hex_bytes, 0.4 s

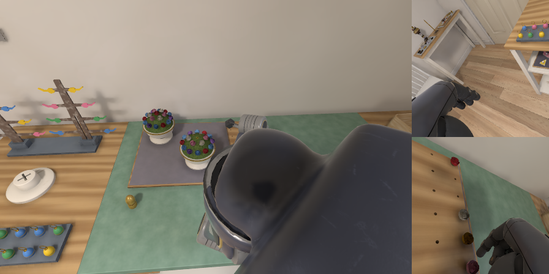R 224 581 526, 14 98 -10, 61 0 79, 17, tips 15 24 124, 16 69 125, 6 43 74, -10 40 66, -22 39 59. L -558 344 -273, 0 100 0, 87 0 -50, 96, tips 15 12 123, 21 -106 124, 4 -106 125, -13 -107 122, -28 -104 102. Base. Head -60 43. Camera 639, 0 68 73, 100 0 0

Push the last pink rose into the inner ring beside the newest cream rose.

80C7F583F800800800D0C800800800800800800800800800800800800800800800800800800800800800000800800800800800800800800800800800800800800800800800800800800
